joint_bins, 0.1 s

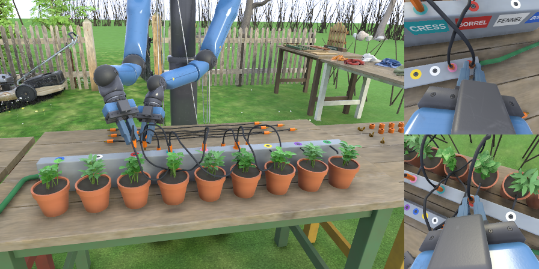R joints 13 25 76 28 -71 -45, 699 -262 154, 57 32 -75, 49 -87 0, 14. L joints -48 29 58 -23 -51 36, 569 -224 90, 62 -24 -75, -35 -94 1, 14. Torso joints 749. Base. Camera 1506 -200 518, -90 18 -40, 18 98 2

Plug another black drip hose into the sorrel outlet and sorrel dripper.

128 128 127 128 129 128 1 129 130 124 128 130 128 1 128 128 128 128
